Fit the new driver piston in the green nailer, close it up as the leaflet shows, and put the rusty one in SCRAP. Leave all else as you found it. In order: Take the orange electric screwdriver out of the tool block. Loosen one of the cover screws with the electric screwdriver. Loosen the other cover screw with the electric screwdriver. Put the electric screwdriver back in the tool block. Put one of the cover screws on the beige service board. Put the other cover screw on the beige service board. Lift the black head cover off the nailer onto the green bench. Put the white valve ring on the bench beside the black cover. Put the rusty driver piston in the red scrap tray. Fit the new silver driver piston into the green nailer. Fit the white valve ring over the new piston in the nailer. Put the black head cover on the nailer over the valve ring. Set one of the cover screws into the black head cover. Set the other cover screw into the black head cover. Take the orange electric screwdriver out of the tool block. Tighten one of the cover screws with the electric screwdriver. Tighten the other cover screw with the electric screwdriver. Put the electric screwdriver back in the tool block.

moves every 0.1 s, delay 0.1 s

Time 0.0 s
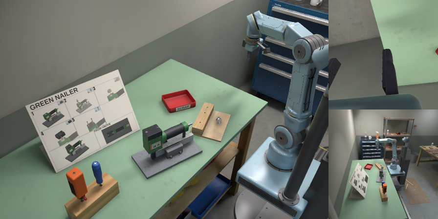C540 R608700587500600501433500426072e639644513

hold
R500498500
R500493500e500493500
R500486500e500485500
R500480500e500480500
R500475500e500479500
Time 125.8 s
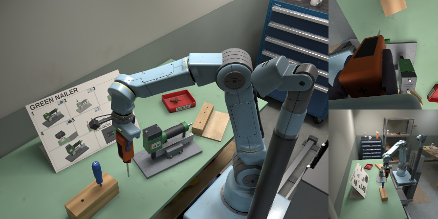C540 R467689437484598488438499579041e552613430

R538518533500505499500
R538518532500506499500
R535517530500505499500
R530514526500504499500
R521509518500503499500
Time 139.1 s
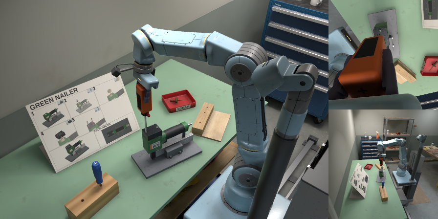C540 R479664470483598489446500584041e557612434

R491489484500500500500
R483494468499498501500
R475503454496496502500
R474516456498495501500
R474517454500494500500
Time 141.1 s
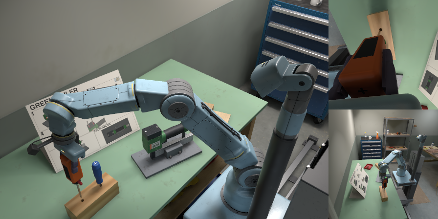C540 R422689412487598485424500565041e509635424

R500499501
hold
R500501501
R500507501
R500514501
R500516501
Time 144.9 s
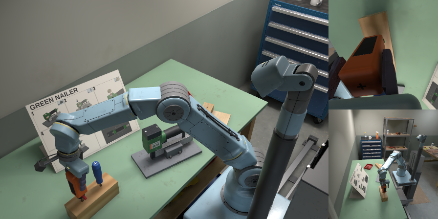C540 R421706413487598485424500565060e506637424

R504455496
R510459491
R522472480
R534486469
R540492464
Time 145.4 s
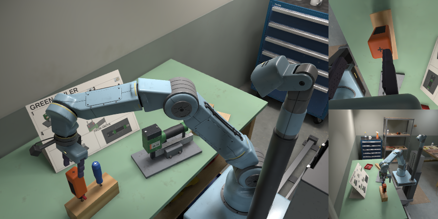C540 R428687407487598485424500565060e516629421

R540494465
R534495470
R527496475
R516497486
hold
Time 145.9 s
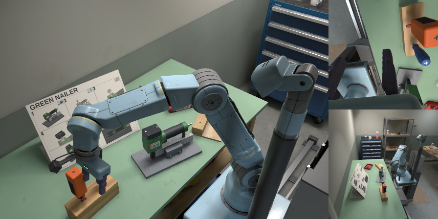C540 R445684391487598485424500565060e530621416

hold
hold
hold
hold
hold
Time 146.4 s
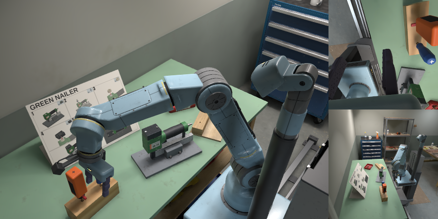C540 R446684391487598485424500565060e530621416

hold
hold
hold
hold
hold
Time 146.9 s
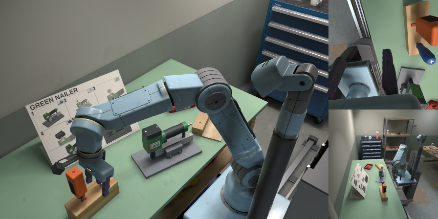C540 R446684391487598485424500565060e530621416

done
